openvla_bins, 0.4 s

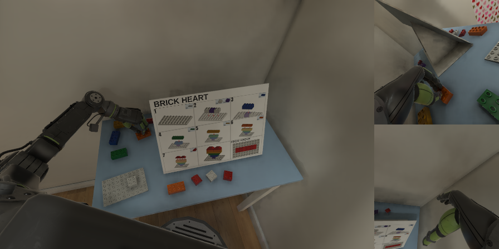R 249 -294 346, 0 60 80, 25 -77 58, 96, tips 15 -12 123, 21 106 124, 4 106 125, -13 107 122, -28 104 102. L -207 29 744, 17 58 80, -98 13 12, 4, tips 14 -38 124, 24 -57 126, 7 -57 126, -10 -40 66, -21 -39 60. Base. Camera 652, 0 -60 -80

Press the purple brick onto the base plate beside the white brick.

128 128 129 128 128 128 255 128 128 128 128 128 128 128 128 128 128 128 128 128 128 128 137 149 113 128 128 128 16 128 129 128 128 128 128 128 128 128 128 128 128 128 128 128 128 128 128
